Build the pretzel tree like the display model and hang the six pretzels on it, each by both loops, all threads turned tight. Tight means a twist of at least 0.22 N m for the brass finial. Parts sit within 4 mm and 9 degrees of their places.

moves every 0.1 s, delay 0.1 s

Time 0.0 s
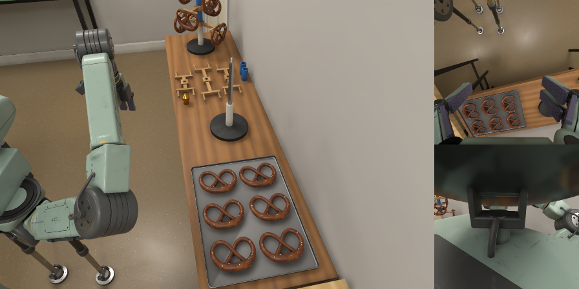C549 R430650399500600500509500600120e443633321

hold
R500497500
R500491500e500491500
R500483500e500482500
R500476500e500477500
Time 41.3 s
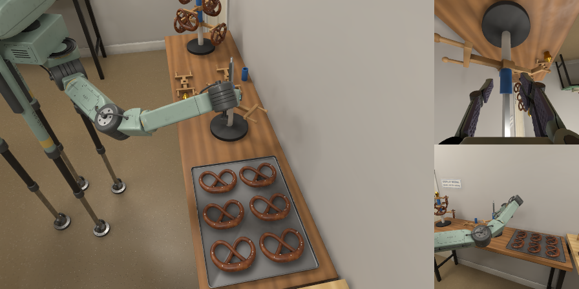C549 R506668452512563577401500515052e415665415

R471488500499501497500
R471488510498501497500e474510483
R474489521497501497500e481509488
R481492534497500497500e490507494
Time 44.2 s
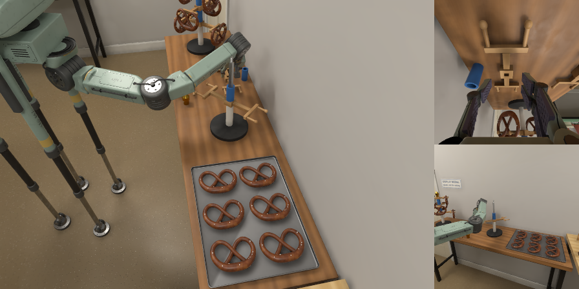C549 R513701538491584554401500484058e445668457

R498519512500499500500
R498524515
R498523513
R498519511
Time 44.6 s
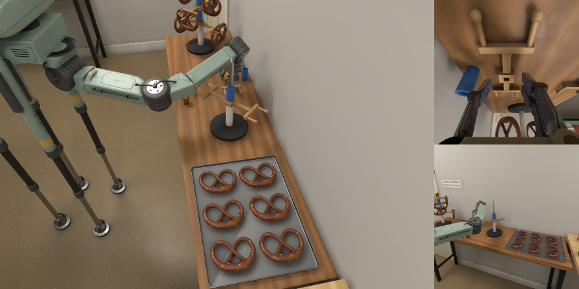C549 R513710543491584553402500483058e445672459

R498513509
R499507505
hold
hold
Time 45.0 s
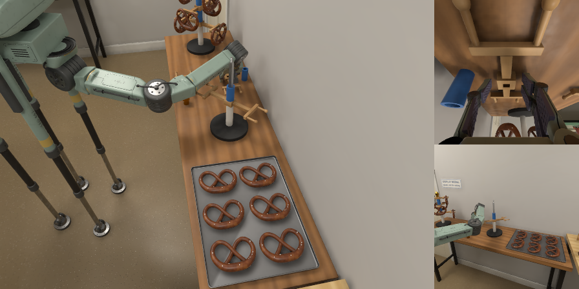C549 R512713546491584553402500483058e445674460

R500499500500500500466
hold
R500500500
hold
hold
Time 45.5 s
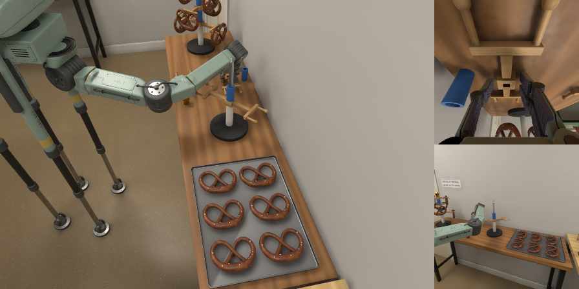C549 R512713546491584553402500483047e445674460

hold
hold
hold
hold
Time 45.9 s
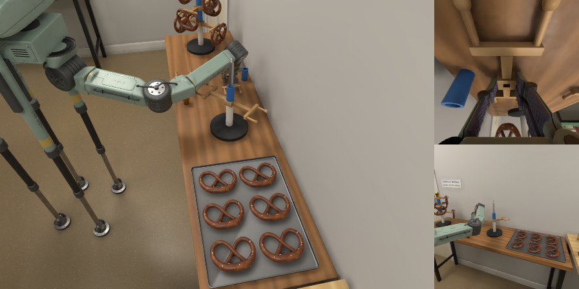C549 R512713546491584553402500483034e445674460

hold
R500489500
R500478499
R499470496500502500500
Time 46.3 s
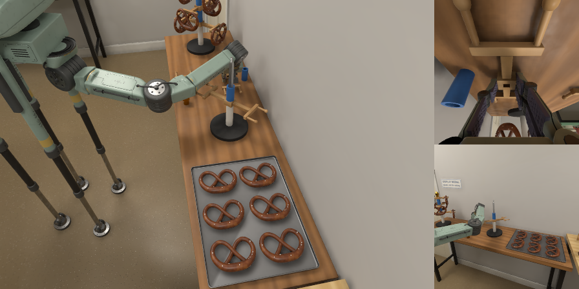C549 R512710546491584554401500483033e445672460

R498469491500504500500
R496463481499507500500
R493457472498510500500
R490454466498512500500
